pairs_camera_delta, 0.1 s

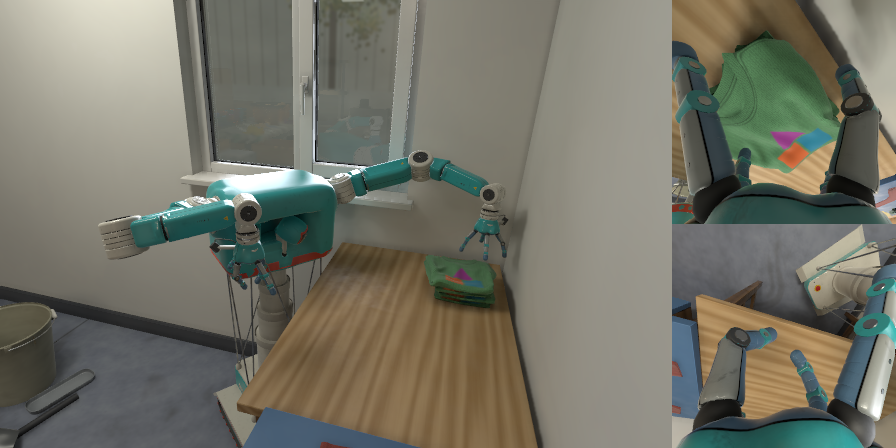R -232 159 1079, -3 92 38, 68 -26 69, 26, tips 0 -20 123, 96 0 108, 0 20 123, -96 0 108. L 528 100 1423, -6 95 29, 96 13 -24, 126, tips 0 73 123, 95 0 109, 0 -73 123, -95 0 110. Base. Camera 1560, 3 -93 -38

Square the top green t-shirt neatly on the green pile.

R: position x=+0 y=+0 z=+0 grip=+1 thumb thumb_x=+0 thumb_y=-1 thumb_z=+0 index index_x=+1 index_y=+0 index_z=+0 middle middle_x=+0 middle_y=+0 middle_z=+0 ring ring_x=+0 ring_y=+0 ring_z=+0 | L: position x=+1 y=+9 z=+9 rotation rx=+0.1 ry=-0.1 rz=+0.1 thumb thumb_x=+0 thumb_y=+1 thumb_z=+0 index index_x=+1 index_y=+0 index_z=+0 middle middle_x=+0 middle_y=+0 middle_z=+0 ring ring_x=-2 ring_y=+0 ring_z=-1 | base forward=+0 left=+0 turn_left=+0.0
